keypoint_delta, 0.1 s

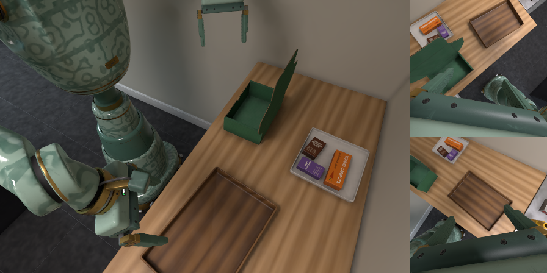R -113 454 160, 47 87 11, 22 0 -97, 110. L 39 397 641, 4 91 -41, -99 -1 -12, 110. Base. Camera 794, -3 81 59, 100 4 0

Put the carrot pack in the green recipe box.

R500500500 L500500500 B522486548
